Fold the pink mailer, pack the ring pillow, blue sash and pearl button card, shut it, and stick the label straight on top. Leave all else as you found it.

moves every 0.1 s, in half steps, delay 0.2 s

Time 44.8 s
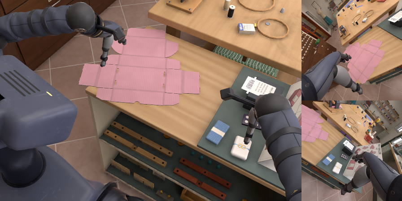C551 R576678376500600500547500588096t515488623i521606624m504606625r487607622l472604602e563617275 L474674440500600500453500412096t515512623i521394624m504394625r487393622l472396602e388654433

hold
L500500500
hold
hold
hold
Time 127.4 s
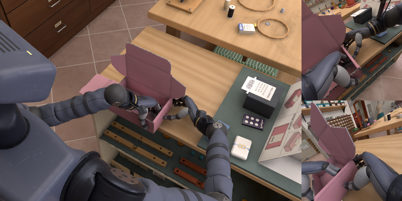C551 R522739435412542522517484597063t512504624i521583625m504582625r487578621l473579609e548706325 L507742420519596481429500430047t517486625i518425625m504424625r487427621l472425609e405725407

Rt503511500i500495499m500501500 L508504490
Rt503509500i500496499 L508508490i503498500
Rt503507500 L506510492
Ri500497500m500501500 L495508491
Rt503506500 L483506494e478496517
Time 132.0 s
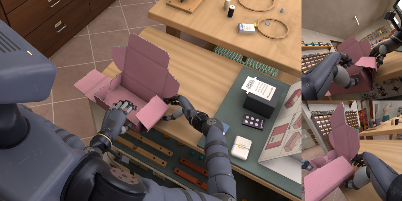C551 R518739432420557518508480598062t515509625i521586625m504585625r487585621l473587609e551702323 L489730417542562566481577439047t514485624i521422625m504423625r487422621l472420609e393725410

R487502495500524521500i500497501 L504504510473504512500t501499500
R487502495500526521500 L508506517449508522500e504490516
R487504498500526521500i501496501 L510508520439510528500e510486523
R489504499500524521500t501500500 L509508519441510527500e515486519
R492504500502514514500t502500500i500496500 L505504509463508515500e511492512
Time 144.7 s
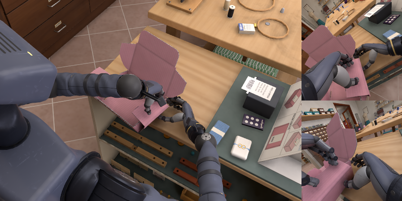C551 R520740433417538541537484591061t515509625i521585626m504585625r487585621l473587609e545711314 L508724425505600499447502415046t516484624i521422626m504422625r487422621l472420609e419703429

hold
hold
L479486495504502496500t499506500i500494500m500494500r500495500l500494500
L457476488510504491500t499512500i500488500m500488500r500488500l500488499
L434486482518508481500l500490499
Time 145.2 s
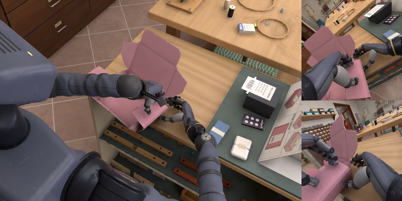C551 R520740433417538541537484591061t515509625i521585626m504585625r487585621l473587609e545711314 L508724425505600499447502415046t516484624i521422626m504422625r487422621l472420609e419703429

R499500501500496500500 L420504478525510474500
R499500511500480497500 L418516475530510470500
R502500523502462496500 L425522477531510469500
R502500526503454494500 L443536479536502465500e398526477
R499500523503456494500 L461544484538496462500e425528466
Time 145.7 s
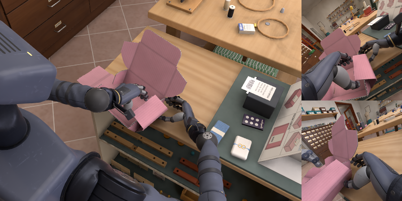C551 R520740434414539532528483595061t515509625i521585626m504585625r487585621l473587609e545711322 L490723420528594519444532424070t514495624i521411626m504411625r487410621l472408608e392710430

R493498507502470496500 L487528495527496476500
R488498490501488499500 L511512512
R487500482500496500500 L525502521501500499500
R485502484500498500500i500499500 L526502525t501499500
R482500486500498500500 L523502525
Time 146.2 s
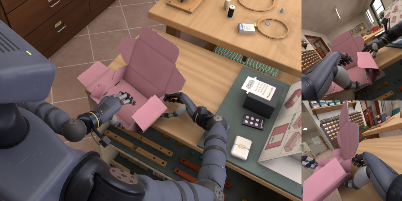C551 R518740436409541509501480598062t515509625i521586626m504585625r487585621l473587609e543708334 L485729419546580539454558433071t515497624i521411626m504410625r487410621l472408608e382713426

R482500486501496501500i500498500 L520502525
R491500490 L512500516
Lt500493501
Ri500496500 L505504509t500491501
Ri500495500 Lt500490501
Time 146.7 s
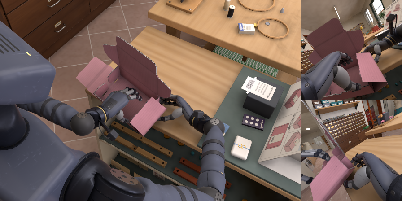C551 R514739432409541508499479598062t515509625i521587625m504585625r487585621l473587609e544710330 L490728424545581538454557432076t515502624i521411626m504410625r487410621l472408608e385712428

L503504506t500488501
R505502506i500494500 L499498501t500487501
R514502512 L494490497t501486501e500496503
R519500515 L493484493t501488500
R519498515i501497500 L489480488
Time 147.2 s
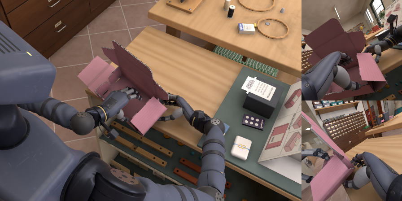C551 R515740433409541507499480598061t515509625i520585625m504585625r487585621l473587609e544710331 L489728424545581538454557432072t515497624i521411626m504410625r487410621l472408608e385712428

R518500516 L487480485
R519500521 L487480485t500500501
R520498522i501500500 L487480485t500502500
R519498521i500502500 L488482484t500506500
R511500512i500503500 L493488490t500507500
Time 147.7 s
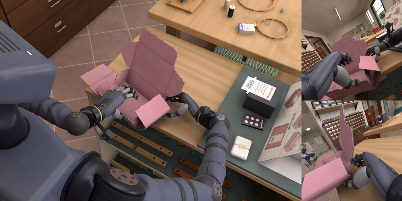C551 R521740437409541507498480598059t515509625i521581625m504585625r487585621l473587609e542708338 L486722421546580539454558433063t515489625i521411626m504410625r487410621l472408608e385712428

hold
R500500500 Lt500503500
hold
L497504500
L489520497500502500500
L479536495500504500500e467496500
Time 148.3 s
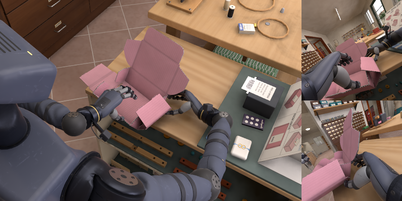C551 R523740440409541507499480598061t515509625i521584625m504585625r487585621l473587609e542706342 L485720419546580539454558433070t515496625i521411626m504410625r487410621l472408608e385712427

L483542496501502499500
L494538503504500496500
R499500501 L505524509
R494500503499500499500 L513508515
R493500504 L516500518
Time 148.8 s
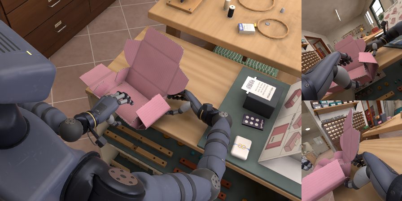C551 R523740440409541507499480598061t515509625i521584625m504585625r487585621l473587609e542706342 L482729419547579539454560434070t515496625i521411626m504410625r487410621l472408608e379713426

R493502504 L516498518
L516498518
R497500500 L519498518
R496500496 L518498519
R490498492i499500500e508500485 L518498519e515490511
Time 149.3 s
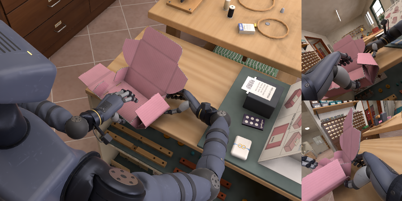C551 R521740441409541507498480598061t515509625i521585625m504585625r487585621l473587609e541707343 L486730423548579539454560435071t515497624i521411626m504410625r487410621l472408608e381712427

R488498490500502500500i499499500 L518500519
R488500490 L519498521499500501500t500498500
R488500490501502501500 L519498521
R489500491 L518500519t500497500
Ri501497500 L511500512
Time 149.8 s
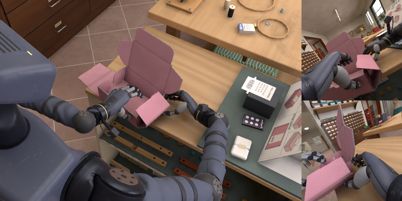C551 R519740439409541508500480598062t515509625i520586625m504585625r487585621l473587609e543708338 L492729429547579539454559434072t515498624i521411626m504410625r487410621l472408608e385710430

Lt500495500
Ri501496501 L501500501
Ri501495501 Lt501494501
Lt501494501
R496500498500500500500i500494500 Lt501493501
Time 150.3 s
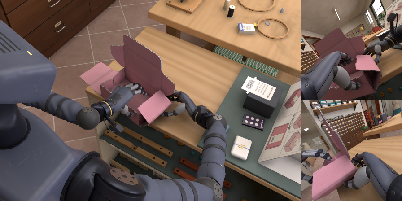C551 R518740438409541509501480598062t515509625i521587626m504585625r487585621l473587609e543708337 L494729431547580538454559434073t514499624i521411626m504410625r487410621l472408608e386710430

R493502498499510499500 Lt502493501
R489502497499522499500i500493500 Lt502493501
R486500494500528500500 Lt502493501
R486500494499528501500 Lt502492500
R486500497499528501500
R485502498497528500500
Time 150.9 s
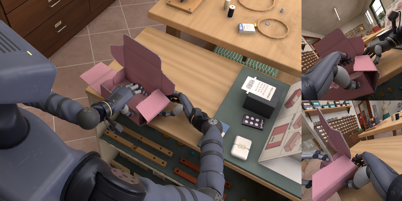C551 R517740438412541524517480597062t515509625i521586626m504585625r487585621l473587609e543711326 L494729431547580538454559434072t514498624i521411626m504410625r487410621l472408608e386710430

R485502498497528500500i501493499e507498464 Lt503493500
R485500498500528500500e510494469
R483500496500528500500t502500499 Lt504493501
R483500496499526501500i500494500
R487500498499516501500 Lt505493501
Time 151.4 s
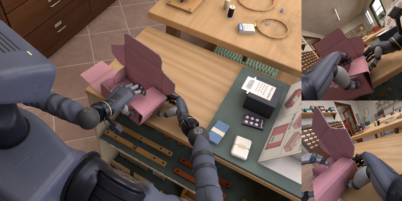C551 R515739438420542544540482590061t514509624i521585625m504585625r487585621l473587609e545711318 L493729431546580539454559434071t513496624i521411626m504410625r487410621l472408608e385710430

Rt504500500 Lt506493501
Rt504500501 Lt507493501
Rt505500501i499493500
Lt508493501
Rt506500501
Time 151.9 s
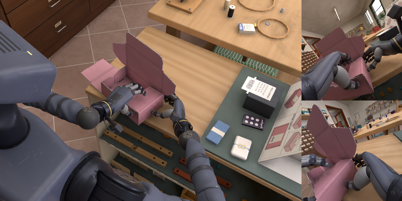C551 R514739438426542553551483585061t513509623i522585625m504585625r487585621l473587609e548708315 L493729431546580539453559434071t512496624i521411626m504410625r487410621l472408608e385710430

R492502500 L504500502497498500500
Rt507500501 L507506510478494515500t507493500
L509512516458490528500e537482517
L509514519446486530500e544478519
L508516517443484530500e545482513
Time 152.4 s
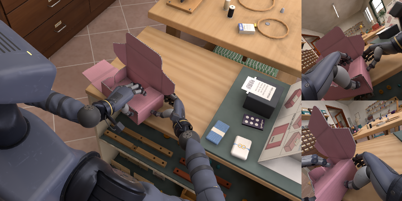C551 R514739438426542553550482585062t514508624i521585625m504585625r487585621l473587609e548708315 L493730432542584534452552429071t515496625i521411626m504410625r487410621l472408608e387709430

Rt505501500i500492500 L505516514442486526500e538486509
L505518512441490524500t506492501
Rt505502500 L510518508444508524500
L515516502451528523500
L519512494462538518500
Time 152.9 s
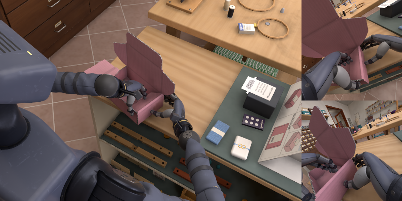C551 R514739438426542553551482584062t515508625i521585625m504585625r487585621l473587609e548708315 L494735434515598488454496411071t515497624i521410625m504410625r487410621l472408608e397704434

Rt504502500i500491500 L522508488474542513500
L522506485487536506500
L519502488497526503500t504492500i501501500
L516502488500520500500t504490500
Rt504503500 L515500489501516499500t500492501i501502500m500501500r500505500l500505501
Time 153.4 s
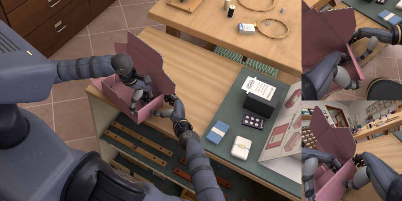C551 R514739438426542553551482584062t516508624i521586625m504585625r487585621l473587609e548708315 L497738431490590459433463436073t516498624i520410625m504410625r487410621l472408608e405700436

Ri500491500 Lt499489501i502504501m500502500
Ri500491500 Lt499487501i503505501m500503500
Rt504504500 Lt500487501
Rt504505500 L507500493497504500500t501485501i503506501
hold
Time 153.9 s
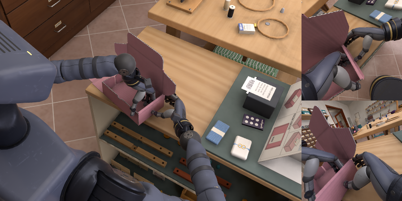C551 R515739438426542553550483585063t515507624i521585626m504585625r487585621l473587609e548708315 L498739430486591461427464442073t514500624i518410625m504413625r487415621l472413609e407699436

Lt501486501i503505501
Rt504506501 L509500492i503505500
R494502503501494501500 L516500488497496500500
R503502503501486501500 L525500486499490499500t501484501i503506500m500501500
R504502504500484500500 L529500484499488499500
R503502503500484500500t504507500 L529500484497488500500t502487501i503504501m501500500
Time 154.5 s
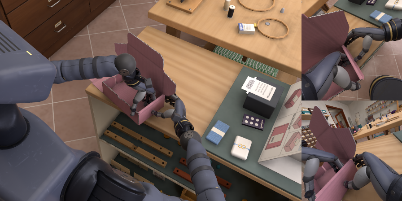C551 R516739438425542551548482586063t515507625i521585626m504585625r487585621l473587609e546710315 L499739430487591460429464440072t513499624i517411625m504413625r487415621l472413609e409700435

R503502503501482501500 L529500484497486500500t502489501i504503501m500499500
R501502501501482501500 L528500486499486499500t502491501i504502501
R500502503500482500500 L529500487499488499500
R500502503500484500500t505507500i501490499 L529498487499488499500t502488501i504504501
R501502504501484501500 L529498487497486500500t502483501i504506501m500501500
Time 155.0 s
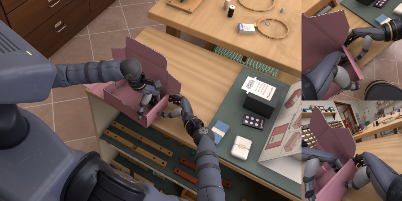C551 R520739437418542540535482592062t515508625i521585626m504585625r487585621l473587609e545711318 L505739427493591459438464431073t513500624i517410625m504413625r487415621l472413609e413701433

R500502503501484501500 L527500488497488500500t502480500i504507500
R491502502501488501500t505508500 L520502492494494505500t503479500i503508500m500502500
R487502501 L513506494488502511500t503479500
Rt505508500 L509506498485506511500t503484501i503505501
L509506498485506511500t502489501i504501501m500499500
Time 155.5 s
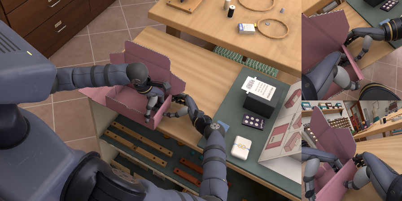C551 R523739437414542528523482596062t515508624i521586625m504585625r487585621l473587609e545710325 L510739425496590456448461424069t513498624i517413625m504414625r487415621l472413609e419700430

Ri501488500 L509506498490504509500t502492501i504499501m500498500
Lt502493501i504498500m500497500
Lt502494501i503497500
Ri501487500
Lt502490501i503498500
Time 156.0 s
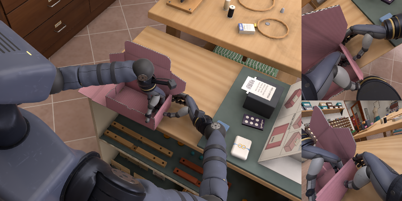C551 R523739437414542528523482596062t515509624i521586625m504585625r487585621l473587609e545710325 L510739425490586451450453427071t513500624i517415626m504413625r487415621l472413609e422699430

Lt502487501i503500500m500501500
Rt506508500i501486500 L506502497497502500500t502484501i503501500m500502500
R486502499 L497500503497492500500e494498505
R492502497 L488498508499480499500t502487501i503500500
L487492509510472493500t502491501i502499500m500499500
R493500498500500500500t504505500i500485499 L487488509523468487500t502493500i501498500
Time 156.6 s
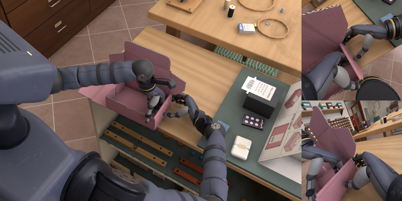C551 R523740437414542528523482596062t515509624i521587626m504585625r487585621l473587609e545710325 L509739425492586450452453426069t513499624i518415626m504414625r487415621l472413609e421699430

Rt502504500i499484499 L490482504542478481500t503495500i501497500m500498500
Rt501503500 L493478498560490477500t503496500i501497500
R494500497t500503500 L498478491569496478500t503497501
Rt499502500 L498478489570498479500t503497501i500498500m500499500e499502499
Ri500489499 L498480486572500481500e507498496
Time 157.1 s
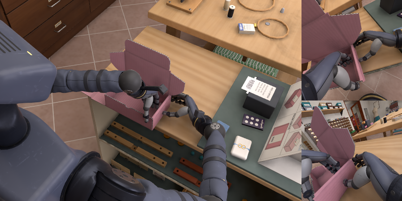C551 R523739437414542528523482596058t518511625i521583626m504585625r487585621l473587609e545710324 L507736427514597478464484408071t512498624i521412626m504412625r487415621l472413609e414703431

Rt499502500i500490499 L499484482567504482500m500498500r500495500l501497500e510498496
Rt499501500i500491499 L505490482550526487500t504492501e492490512
Rt499501500i500492499 L512496489528544498500t505491501e475476529
Rt499500500i500493499 L513502499507538510500t505490501l500498499e477470529
Rt498500500i500494499 L511506506488524516500t505489501e491474519
